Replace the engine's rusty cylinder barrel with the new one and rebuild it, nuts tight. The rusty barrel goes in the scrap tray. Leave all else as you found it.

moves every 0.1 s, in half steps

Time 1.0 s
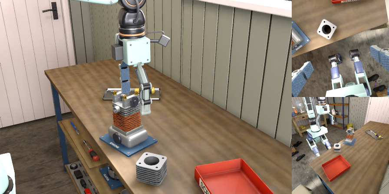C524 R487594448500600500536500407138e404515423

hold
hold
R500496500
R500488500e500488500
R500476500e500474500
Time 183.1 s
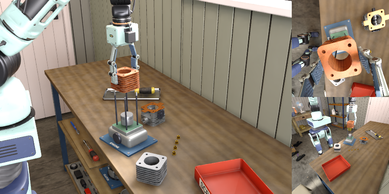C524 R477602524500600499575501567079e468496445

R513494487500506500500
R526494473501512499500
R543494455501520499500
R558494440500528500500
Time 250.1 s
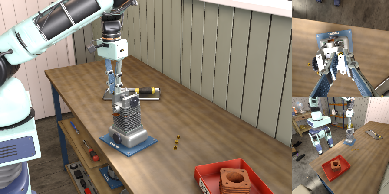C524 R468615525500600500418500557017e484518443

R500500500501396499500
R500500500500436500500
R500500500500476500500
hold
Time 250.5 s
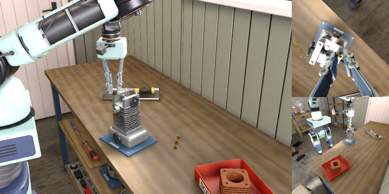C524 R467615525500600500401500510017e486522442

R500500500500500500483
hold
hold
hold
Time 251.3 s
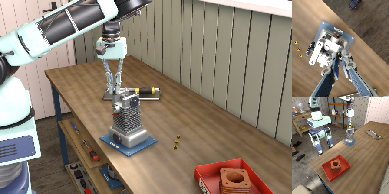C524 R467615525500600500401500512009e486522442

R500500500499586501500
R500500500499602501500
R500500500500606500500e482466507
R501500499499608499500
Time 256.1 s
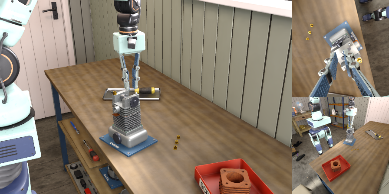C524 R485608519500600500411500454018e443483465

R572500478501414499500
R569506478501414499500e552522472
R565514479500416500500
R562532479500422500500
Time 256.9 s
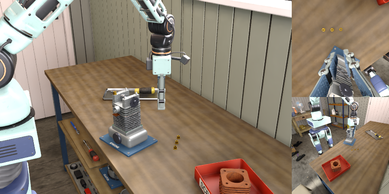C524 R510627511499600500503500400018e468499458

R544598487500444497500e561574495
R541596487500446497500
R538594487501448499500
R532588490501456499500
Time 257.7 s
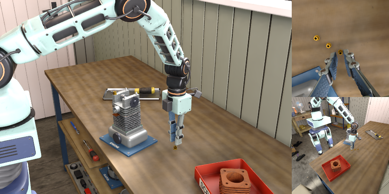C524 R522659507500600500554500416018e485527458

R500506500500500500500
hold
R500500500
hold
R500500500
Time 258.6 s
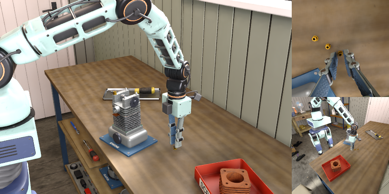C524 R522662507500600500553500415018e486529458

R500518500
R500516500
R500510500
R500504500499500499482
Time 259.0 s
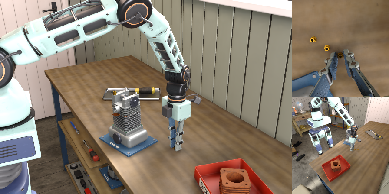C524 R522665507500600500553500415018e487531459

hold
R500500500500500500500
hold
hold
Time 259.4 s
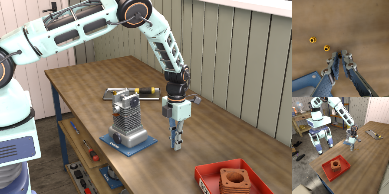C524 R522665507500600500553500416009e486531460

hold
R499494501
R497484500500496500500
R496470501500486500500
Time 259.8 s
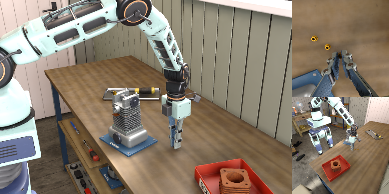C524 R522663507500600500556500417009e486530459

R494454503500474500500
R489442506500456500500e494466472
R480436509500436500500
R478432509500422500500
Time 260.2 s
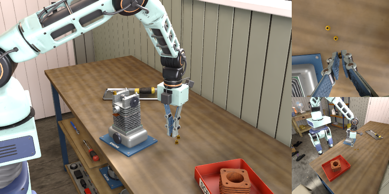C524 R518650509501600500583499444009e484522454

R475434512500416500500
R475434512499414501500
R476434510499412501500
R478436512501414501500e494482466
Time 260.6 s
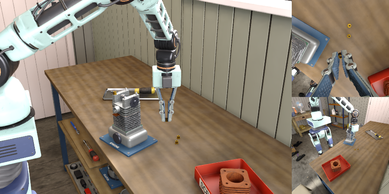C524 R513635511501600500600499506009e482515448

R476436513501412501500e494484466
R476436510500414500500e493484473
R475434512500412500500e493482476
R475436512500412500500e494486477
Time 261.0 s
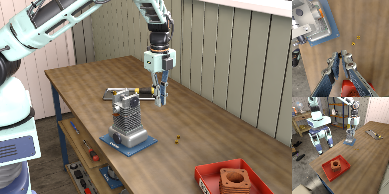C524 R508621514501600500575499566009e480510442

R475438512500414500500e494490480
R475444512500412500500
R475454512500412500500
R475468512499412501500
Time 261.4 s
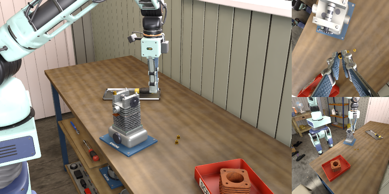C524 R502610516501600500519500598009e479508438

R472482512499412501500e510516493
R471494513500414500500e513520493
R471498513501414501500e514522494
R472500515501414501500e514522497
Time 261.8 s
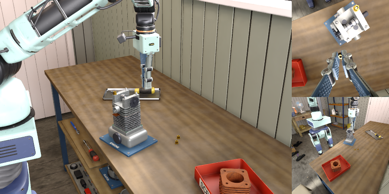C524 R496608519500600500455500589009e481512436

R472502515500412500500e514522500
R471502513501414499500e513522501
R471502513501416499500e511522503
R475504512500424500500e510520504
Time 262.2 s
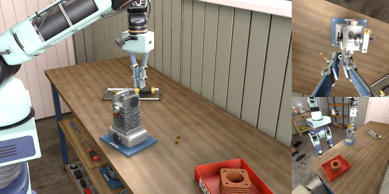C524 R490608522500600500411500545009e484517437

R480508509501440501500e510520504
R486512506500458500500e509518503
R492512503500478500500e506512503
R497508503500492500500
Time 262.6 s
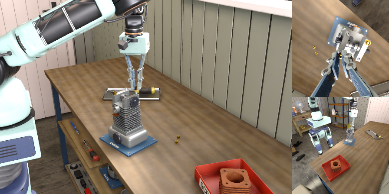C524 R487611523500600500402500520009e485520438

hold
hold
R500500500500500500500
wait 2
R500502500
R499504499
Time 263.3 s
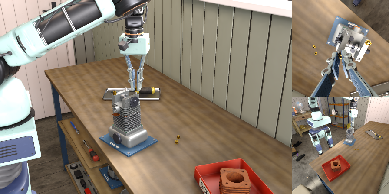C524 R487611523500600500402500519009e486521438

R499508499
R501512499
R501512499
R500510500
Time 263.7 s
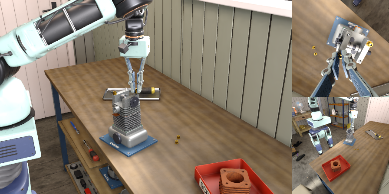C524 R487613523500600500402500519009e486521438

R500508500
R500504500500522500500
R500502500500566500500
R500502500500596500500e487474507
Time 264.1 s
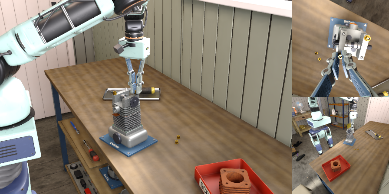C524 R487614523500600500413500549009e485519439

R500502500499604501500
R500502500499606501500
R501502499500606500500e482468513
R501500499500608500500
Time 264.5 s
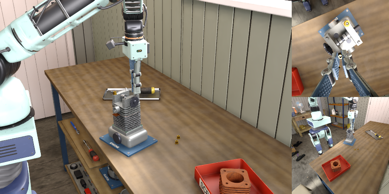C524 R487614523500600501475499597009e481513441

R501500499499608501500
R501500499497606500500e478470520
R501500499497606500500
R501500499499606501500
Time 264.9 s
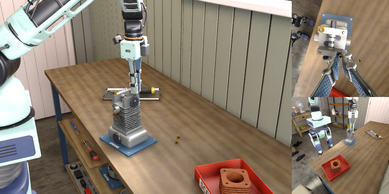C524 R487614523500600501551499586009e476506445

R503502497499608501500
R501502496497608500500e475474523
R501502496497606500500
R501502496499606501500
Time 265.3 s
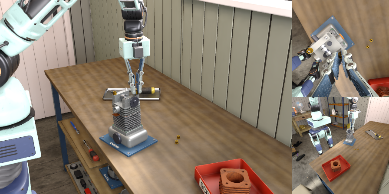C524 R487614523500600501597500522009e471499449

R500502497497606500500
R500502497497608500500e474480524
R500502497499606501500
R499502496499606501500
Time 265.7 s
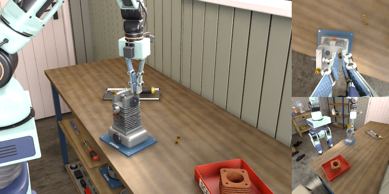C524 R487614523500600501584500445009e464495454

R499502496499606501500
R499502496497606503500
R499502496497604503500
R497502497499606501500e478488523
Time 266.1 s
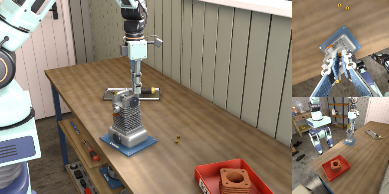C524 R487614523500600501519501402009e458491460

R497502497497606500500
R497502497499606501500
R499502499499606501500
R499502499499606501500
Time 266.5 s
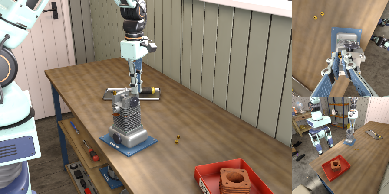C524 R487614523500600501442500418009e453488465

R499502499499604501500e481496520
R499502499497606500500
R499502499497606500500
R500502500499606501500
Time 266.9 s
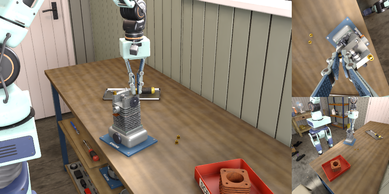C524 R487614523500600500401500484009e447487469

R500502500499606501500
R500500500500582500500e486498514
R500500500499540499500
hold
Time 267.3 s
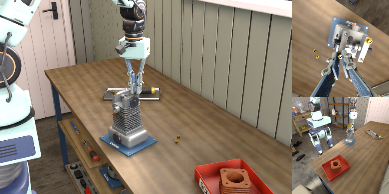C524 R487614523500600500405500532009e444487472

hold
R501500499500500500510
R501500499500500500508
hold
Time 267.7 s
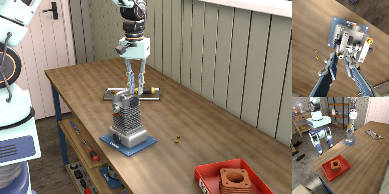C524 R487614523500600500405500532017e444487472

hold
R499500501500492500500
R499500501500452500500
R500500500500412500500
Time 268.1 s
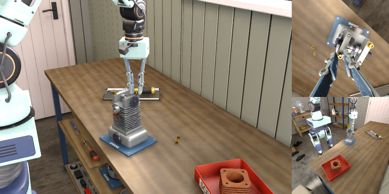C524 R487614523500600500400500508017e445487472

R501500499500392500500
R500500500500390500500e528506474
R500500503500388500500
R501500501501388501500
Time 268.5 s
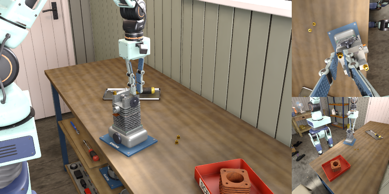C524 R487614523500600500427500431017e450488467

R500500500501390501500
R499500499500390500500
R500500500501388499500
R500500500501388499500e531512471
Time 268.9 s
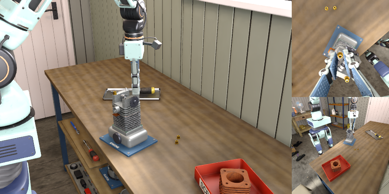C524 R487614523501600500502500400017e455489462

R500500500500390500500
R500500500500388500500
R500500500500388500500
R500500500500390500500
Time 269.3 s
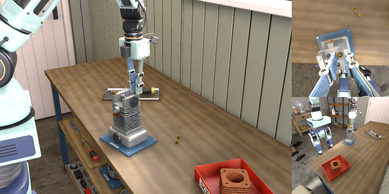C524 R487614523501600500576499435017e462492457

R500500500500390500500e532524473
R500502500500388500500
R500502500501390501500
R500500500500390500500
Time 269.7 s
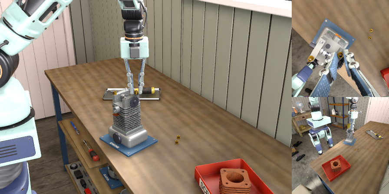C524 R487614523500600500599500513017e468498451

R500500500500390500500
R500500500500388500500e532532475
R500500500501388499500
R500500500501388499500
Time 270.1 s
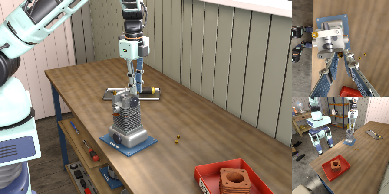C524 R487614523500600500557499582017e475504446

R500500500500390500500e528536480
R501500501500390500500
R501500499500388500500
R500500500500388500500
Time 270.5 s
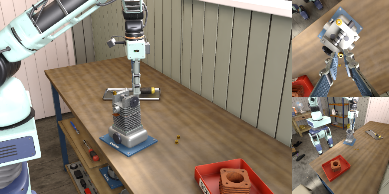C524 R487614523500600500477500597017e480511442

R500500500500388500500e524538484
R500500500503390500500
R500502500503390500500
R499500501500396500500e517532491
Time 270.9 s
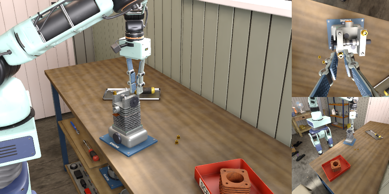C524 R487614523500600500413500549017e484518439

R499500501499434499500
hold
hold
R500500500500500500483
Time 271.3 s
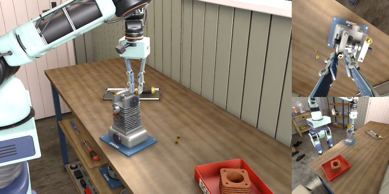C524 R487614523500600500405500531017e486521439

hold
hold
hold
hold
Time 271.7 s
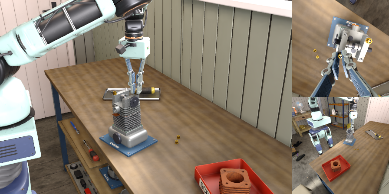C524 R487614523500600500405500531009e486521439

hold
R500500500500508500500
R500500500500548500500
R500500500500588500500e489476506
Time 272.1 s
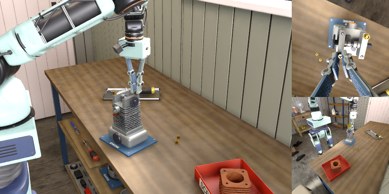C524 R487614523500600500415500553009e485519439

R500500500500608500500
R500500500499610501500
R500500500499610501500e480468512
R501500499500610500500
